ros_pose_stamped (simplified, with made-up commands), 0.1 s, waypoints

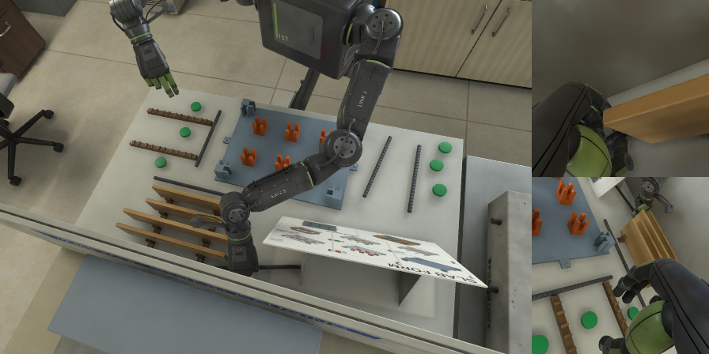R 403 -253 193, 0 0 -100, 50 87 0, 49, tips 15 15 124, 23 79 125, 7 78 125, -10 40 66, -21 39 59. L 691 213 -1, -1 2 -100, -79 -62 0, 0, tips 17 -36 105, 19 -57 108, 6 -44 63, -10 -41 57, -22 -42 51. Base. Camera 740 435 916, -31 -33 -89, -59 80 -9
right_pose: {position: {x: 0.4035, y: -0.2531, z: 0.1925}, orientation: {x: -0.257, y: -0.966, z: 0.000, w: 0.002}}
right_gripper: {position: 0.0490}
right_thumb: {thumb_x: 0.0150, thumb_y: 0.0146, thumb_z: 0.1245}
right_index: {index_x: 0.0235, index_y: 0.0788, index_z: 0.1254}
right_middle: {middle_x: 0.0069, middle_y: 0.0783, middle_z: 0.1249}
right_ring: {ring_x: -0.0099, ring_y: 0.0403, ring_z: 0.0656}
right_little: {little_x: -0.0215, little_y: 0.0388, little_z: 0.0594}
left_pose: {position: {x: 0.6911, y: 0.2127, z: -0.0015}, orientation: {x: -0.899, y: 0.438, z: 0.009, w: 0.007}}
left_gripper: {position: 0.0000}
left_thumb: {thumb_x: 0.0174, thumb_y: -0.0361, thumb_z: 0.1051}
left_index: {index_x: 0.0187, index_y: -0.0567, index_z: 0.1080}
left_middle: {middle_x: 0.0065, middle_y: -0.0444, middle_z: 0.0634}
left_ring: {ring_x: -0.0096, ring_y: -0.0413, ring_z: 0.0567}
left_little: {little_x: -0.0217, little_y: -0.0416, little_z: 0.0514}
base: {forward: 0.0000, left: 0.0000, turn_left: 0.000}

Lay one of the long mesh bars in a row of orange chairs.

right_pose: {position: {x: 0.4029, y: -0.2529, z: 0.1929}, orientation: {x: -0.253, y: -0.967, z: 0.000, w: 0.001}}
right_gripper: {position: 0.0488}
right_thumb: {thumb_x: 0.0149, thumb_y: 0.0132, thumb_z: 0.1245}
right_index: {index_x: 0.0235, index_y: 0.0793, index_z: 0.1252}
right_ring: {ring_x: -0.0100, ring_y: 0.0399, ring_z: 0.0650}
right_little: {little_x: -0.0213, little_y: 0.0391, little_z: 0.0592}
left_pose: {position: {x: 0.6903, y: 0.2125, z: 0.0064}, orientation: {x: -0.899, y: 0.438, z: 0.009, w: 0.007}}
left_gripper: {position: 0.0004}
left_thumb: {thumb_x: 0.0196, thumb_y: -0.0542, thumb_z: 0.0941}
left_index: {index_x: 0.0228, index_y: -0.0378, index_z: 0.0938}
left_middle: {middle_x: 0.0065, middle_y: -0.0446, middle_z: 0.0631}
left_ring: {ring_x: -0.0106, ring_y: -0.0423, ring_z: 0.0557}
left_little: {little_x: -0.0212, little_y: -0.0410, little_z: 0.0520}
